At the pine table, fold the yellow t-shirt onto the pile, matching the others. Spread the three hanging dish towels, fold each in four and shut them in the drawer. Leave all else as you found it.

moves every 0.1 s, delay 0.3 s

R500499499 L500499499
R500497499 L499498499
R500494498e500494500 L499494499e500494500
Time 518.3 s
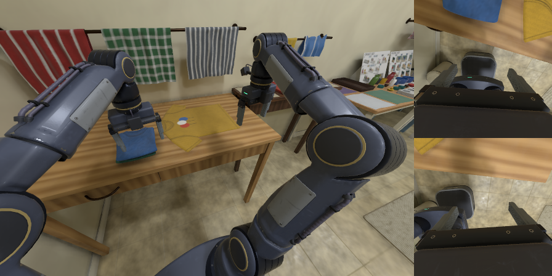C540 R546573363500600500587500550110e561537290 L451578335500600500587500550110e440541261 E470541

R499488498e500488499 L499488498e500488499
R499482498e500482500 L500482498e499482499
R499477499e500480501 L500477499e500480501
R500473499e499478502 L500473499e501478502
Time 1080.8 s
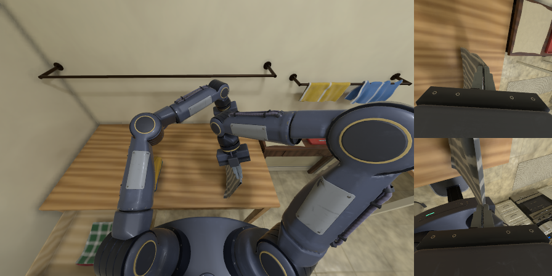C548 R536625311532587463594465500002e565536284 L535626389535593515594465500002e455580330 E500549

hold
hold
R499500498
hold
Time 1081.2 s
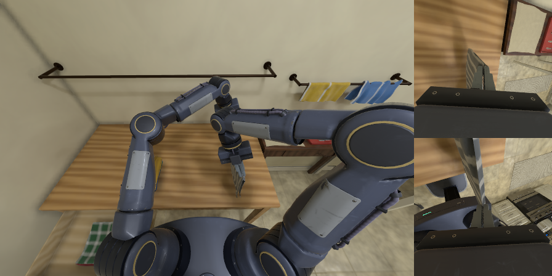C548 R537622311535586463593463500002e565535282 L536623389537592515593463500002e455579330 E500549

R499500498
R498500498
R498500498
hold
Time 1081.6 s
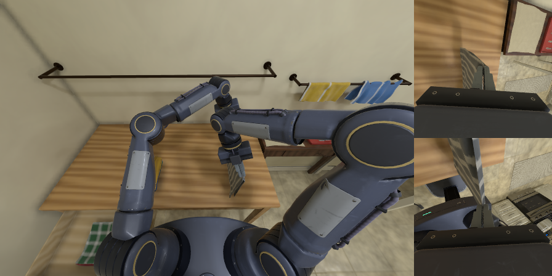C548 R537622311535586463593463500002e565535282 L536623389537592515593463500002e455579330 E500549

hold
hold
hold
hold
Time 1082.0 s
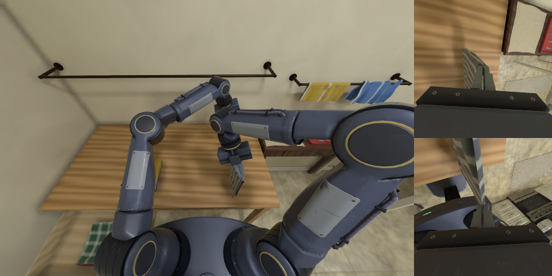C548 R537622311535586463593463500002e565535282 L536623389537592515593463500002e455579330 E500549

hold
hold
hold
hold
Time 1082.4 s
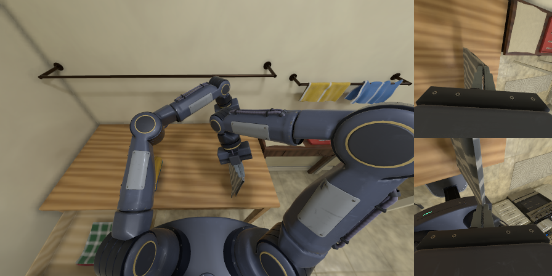C548 R537622311535586463593463500002e565535282 L536623389537592515593463500002e455579330 E500549

hold
hold
hold
hold
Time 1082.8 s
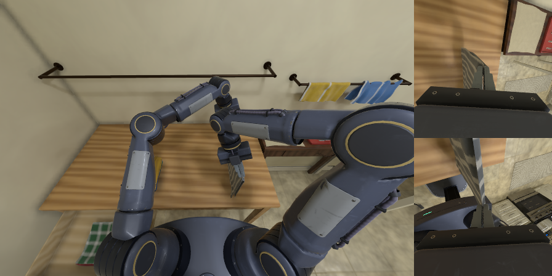C548 R537622311535586463593463500002e565535282 L536623389537592515593463500002e455579330 E500549

hold
hold
hold
hold
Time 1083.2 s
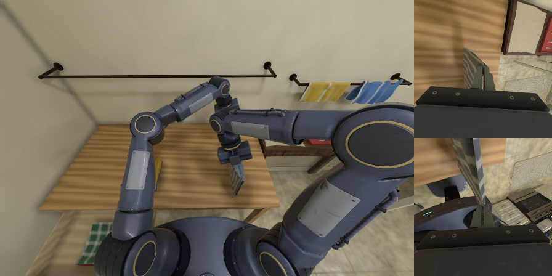C548 R537622311535586463593463500002e565535282 L536623389537592515593463500002e455579330 E500549

hold
hold
hold
R496503498 L497502499
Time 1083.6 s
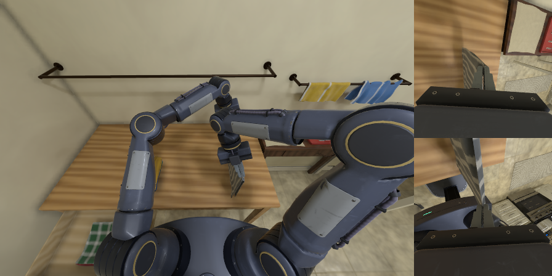C548 R537622311535586463593463500002e565535282 L536623389537592515593463500002e455579330 E500549

R492507498 L493506499500500499500
R488512499 L488511500e486508504
R486515499 L485514500
R484517498e489506517 L483517499499500500500
R482518498 L482518499
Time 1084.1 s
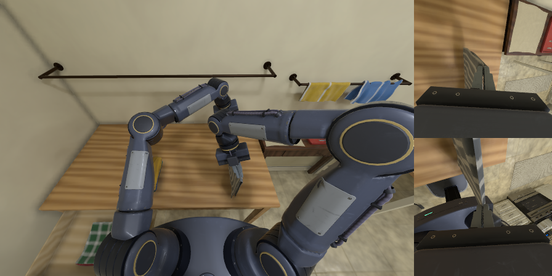C548 R535623311535586463593463500002e564536284 L535624389537592515593463500002e454580330 E500549

R482518499500500500500 L482519499
R482518499 L482519499499500499500
R481519498500500499500 L481518499
R482519498 L482518499
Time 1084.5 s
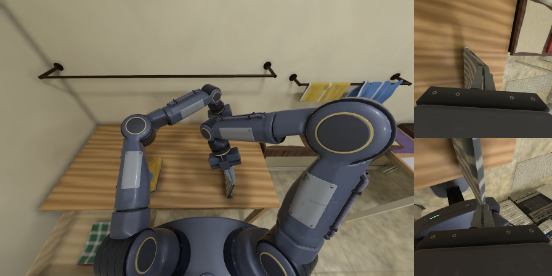C548 R528632310535586463593462500002e559538290 L528632389537592514593463500002e446583331 E500549

R482519499 L482518500500501499500
R482519499500500500500 L483518500e483513501
R482519499 L482519499499500499500
R482519498500500499500 L482519499
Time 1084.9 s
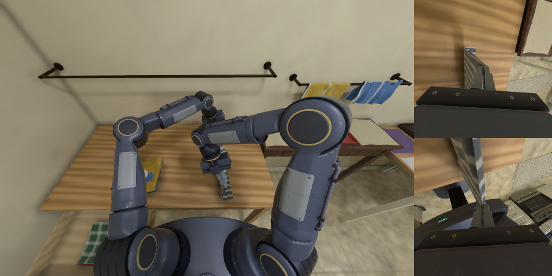C548 R521639310536585462592461500002e552541296 L521640388538592513592462501002e439585331 E500549

R483519498 L482519499499500499500
R483519499 L483518499
R482519499 L482519499
R482518499500500499500 L482519500500500499500
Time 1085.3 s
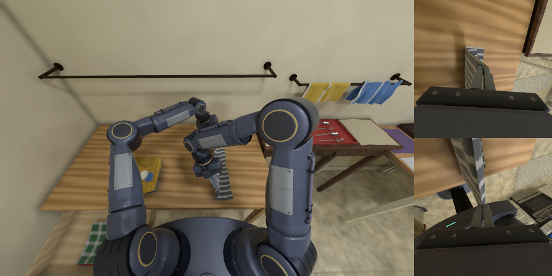C548 R513648310537585462592460501002e544546302 L513648388539591512592461500002e432590331 E500549

R483518499 L483518500
R483519499 L483518499499500499500
R483519498 L483518499e487515498
R483519498500500499500 L483519499500500499500
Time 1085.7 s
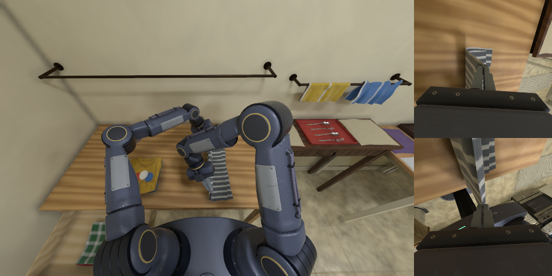C548 R506656310538585463591459501002e535551306 L506656389540591511591460501002e426593330 E500549

R483520499 L483520499500501499500
R483520499 L483519500
R484520499 L483519500500500499500
R484519498500500499500 L483519499
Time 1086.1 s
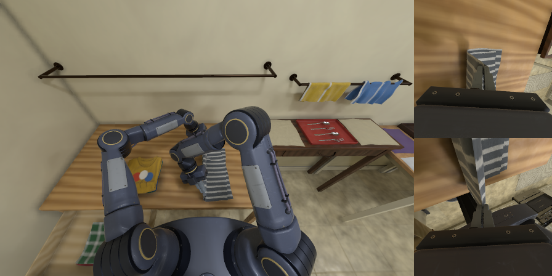C548 R500662310539584463591459501002e527557310 L499663388541591510591459501002e420598328 E500549

R483518498 L483518499500500499500
R482518499 L483518499
R482518499 L482517500500500499500
R481517499500500499500 L482517500e489515495
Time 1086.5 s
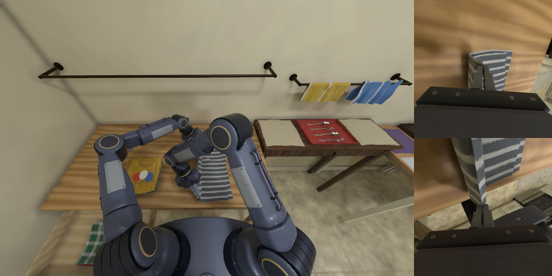C548 R492672310540584462590457501002e519565312 L491673388542590509590457500002e415603327 E500549

R481516499 L481515500500500499500e488517494
R481515499501500499500 L480514499500500499500e488513493
R479514498501500499500 L479514499500500498500e488513493
R479513498500500498500 L479513499
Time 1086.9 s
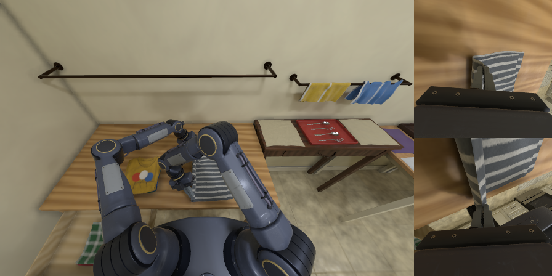C548 R484679310541583462590456501002e511573313 L484680388544590509590456500002e410608325 E500549

R481511499 L481511500500500499500
R483510499500500499500 L483510500500500499500
R487507499 L487507500
R491505498 L491504499
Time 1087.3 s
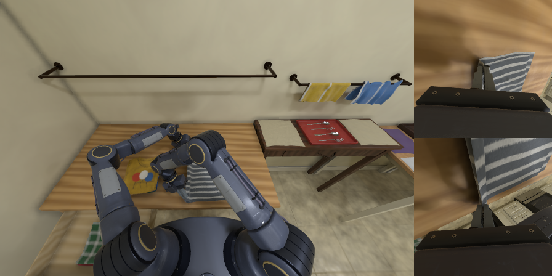C548 R475685310543582463589454501002e504581312 L475686388545589509589454500002e405613322 E500549

hold
hold
R501499499 L501499500
hold
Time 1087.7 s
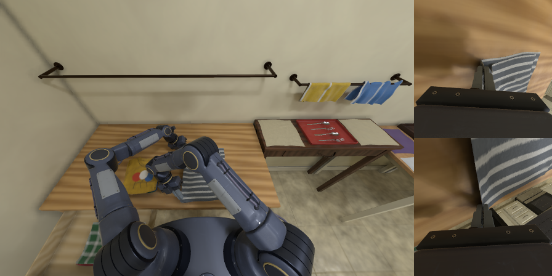C548 R470688310543582463589453501002e499587311 L470689388546588508589453500002e403615320 E500549

R500499499
R501499501 L501499502
R501499503 L501499505
R501499504 L501499506
R501499504 L501499506
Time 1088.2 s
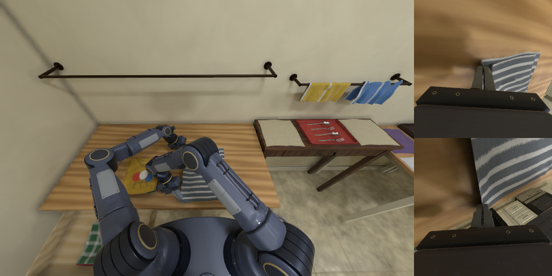C548 R470688310543582463589454501002e499588311 L469689388546588508589454500002e403615320 E500549

L501499504501500499500
hold
hold
hold
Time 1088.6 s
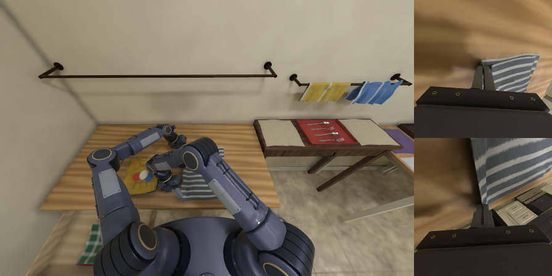C548 R470688312543582463589454501002e499588311 L469689391546588508589453500002e404616321 E500549

R501500498499501499510 L501498500500499500510
R501499498499501499508 L501498500500500500508
hold
R501499499 L501499499
hold
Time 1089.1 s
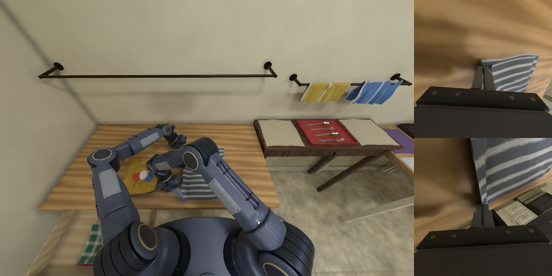C548 R470688312544582463588453500002e499589311 L469689391547588508588453500002e404616321 E500549

hold
hold
hold
hold
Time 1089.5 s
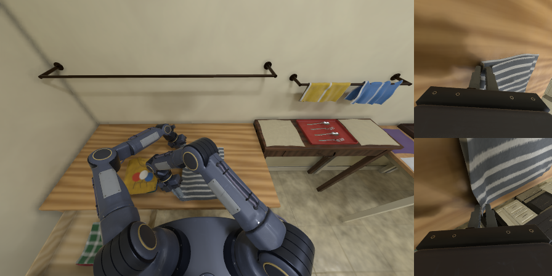C548 R470688312544582462588453500010e499589311 L469689391547588508588453500010e404616321 E500549

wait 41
R501499499501500501510 L501499499500499500510
R500499499
R500499499500500500500
L500499499
hold
hold
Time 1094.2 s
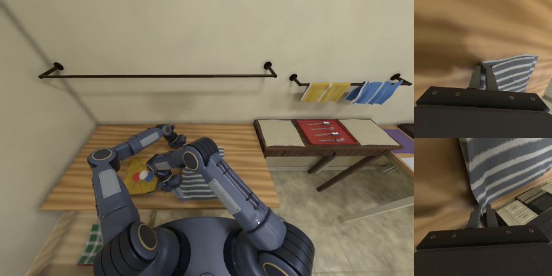C548 R469688312543582463588453500020e499588311 L469689391547588509588453501010e404616321 E500549

R499496499501499502500 L499495499500501502500
R496490499501499504500 L495490499500501503500
R492483499502499507505 L492484499499501505505e501490501
R490479499502499510500 L489480499498501507500
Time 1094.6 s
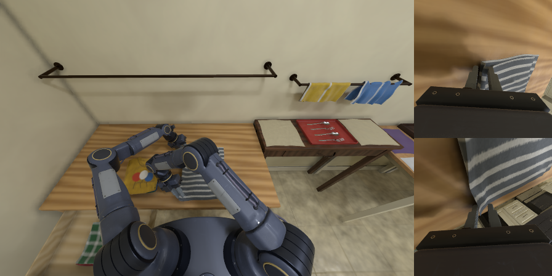C548 R469688312544582462588453500020e499589311 L469689391547588509588453501020e404616321 E500549

R493479499502497511508e515478502 L491480499497499508500
R499483500502493510500 L496485498496495506500
R505487502501489508500 L500490497496492504504
R509489503501487508500 L501491496496490503500
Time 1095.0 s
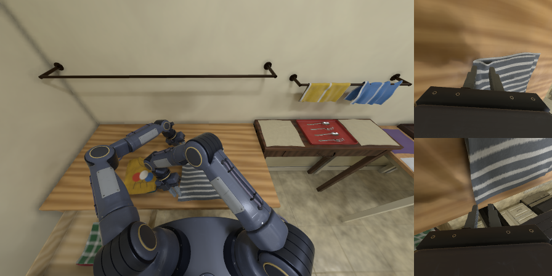C548 R466682312535587465593463501022e502582311 L465683391540591506592460500025e404612321 E500549

R513490504501487508503 L502492494496489503500
R516491505501487508500 L503492493496489503500
R519491507501487507500 L503494492496490503504
R521492507501488507500 L503494491496490503500
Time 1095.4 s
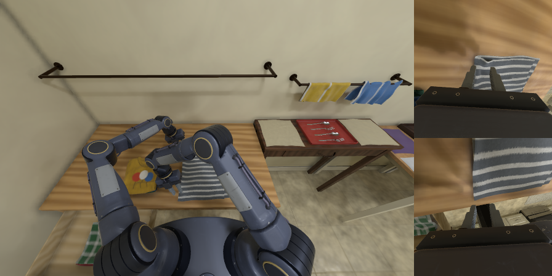C548 R468676313529592472596475515031e508574311 L465678390534594505593466514029e406605321 E500549

R522493508501488507504 L503495490496490503500
R524494509501487508500 L503495490496490503500
R525495510501487508500 L503496489496490503503
R526495511501487507500 L503496489496490503500
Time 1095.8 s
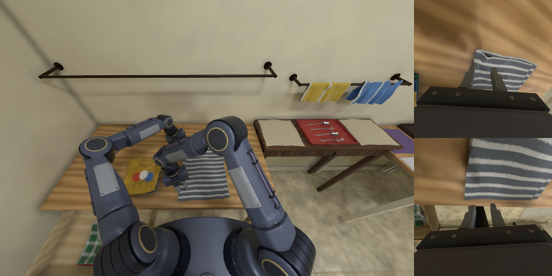C548 R475673316523595478593485532035e517567312 L465676387529596504591471529033e407600321 E500549

R526496511501487507503 L503496488496490503500e502494500
R524497510501487508500 L502497489496490503500
R524498511501487508500 L502498488496489503504
R522498511501487507500 L502498489496489502500
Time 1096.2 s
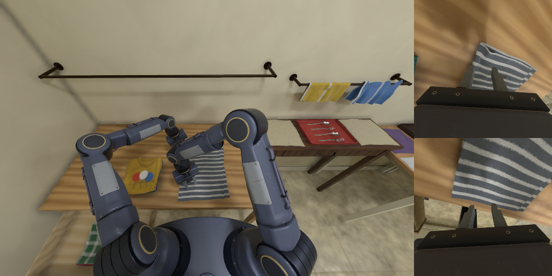C548 R485671321517597483587494549038e528561314 L466675383525597503587477544036e407595321 E500549

R522499511501487506503 L502499488496489502500
R522500512502487505500 L501499489497488501500
R523501513503486504500 L502500488497486501500
R524501514503486504500e526502504 L501501487497486501500
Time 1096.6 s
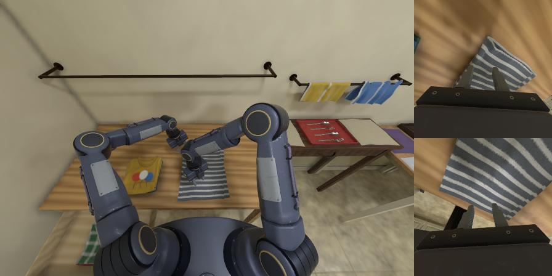C548 R494671326509599486576502565041e541558315 L467674379521598501580482558040e408592320 E500549

R524502516502486504500 L501501487497487500500
R525503517502487504500 L501502487497487500500e496497496
R525504517503486504500 L500503486497486501503e497496496
R525504517503486504500 L501502485498486501500e498494496
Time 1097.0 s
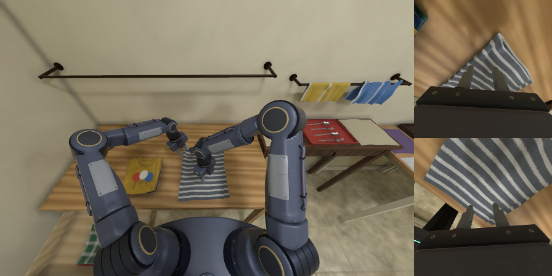C548 R504671332505599491562504578041e551558316 L467675374520598500567486573040e408589319 E500549

R525505518503486504503 L501503484498486501500
R523506518503486504500 L501504485497486500500
R522507517503486504500 L500504485497486500500
R521507517503486505500 L500504485497486501500
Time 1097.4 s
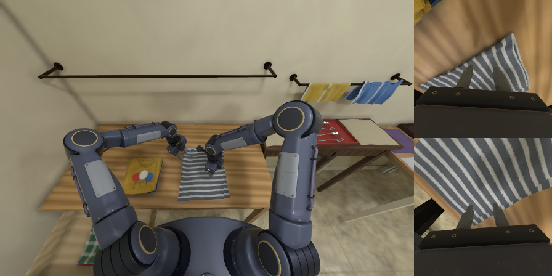C548 R514673340500600495545505589041e562559317 L467676368519598501551490585043e407586317 E500549

R519507515503486504500 L501505484497487501500
R517508514503486504500 L501505484497486501500
R514509512502487504500 L501506485498486500500
R513511510502488505500 L500508485498486500500
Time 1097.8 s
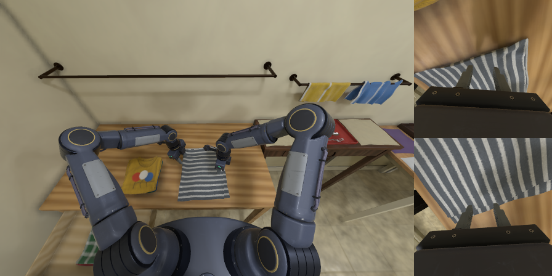C548 R522676347494600498525503597044e572562318 L467678363518598500533494594043e407583316 E500549

R510514508502490505500 L500510485498487500500e500500500
R507517506502493505500 L500512486498488500500e501503502
R505516504501495504500 L500513489498490500500e501504503
R504513502500496503500 L500510492498493500500
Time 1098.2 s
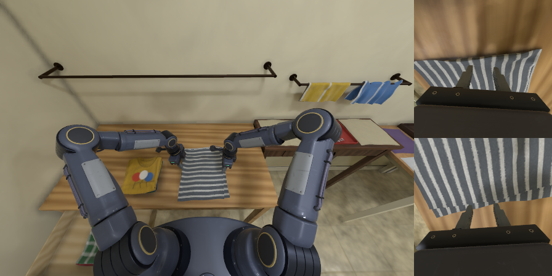C548 R528681352488599500507501600044e580567319 L467681357518598500514497599043e407580315 E500549

R502507501501498502500 L500505494499496500500
L500502496
hold
R500499499500500500500
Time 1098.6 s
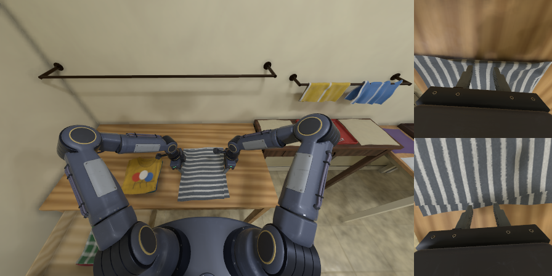C548 R530686354483599500500500600044e584574321 L467686353518598500502500600043e407581315 E500549

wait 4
R501499500
hold
R501499500
hold
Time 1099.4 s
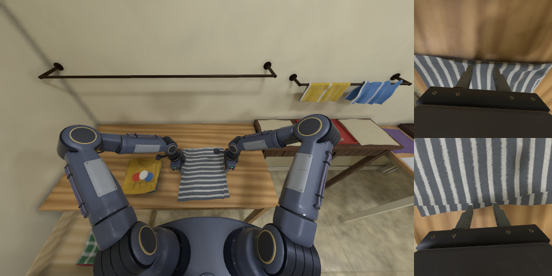C548 R530687354482598500500500600044e585574321 L467687352518598500500500600043e407580315 E500549

hold
R500501499 L500501499
R500502500 L499503499
R499504500 L499505499
R498506500500500501500 L499506499
R498508499 L499507499
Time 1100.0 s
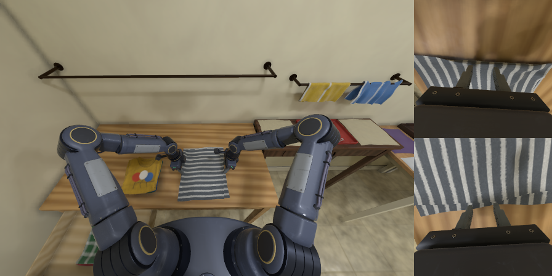C548 R530688354482598500500500600044e585574321 L467687352518598500500500600043e407581315 E500549

R499508500 L498508499
R499507500 L498507498
R498506500500500501500 L498507498
R498504500 L499506498
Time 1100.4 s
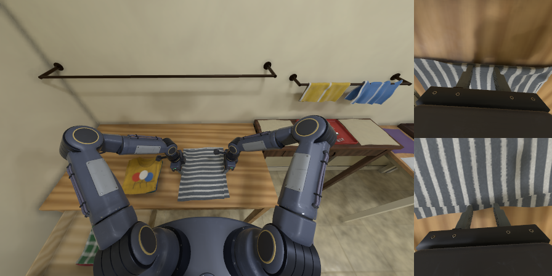C548 R529690355482598500500500600044e585576322 L467690352518598500500500600043e408582316 E500549

R499503500 L500505499
hold
hold
R500502499501500500492 L500501499500499500494
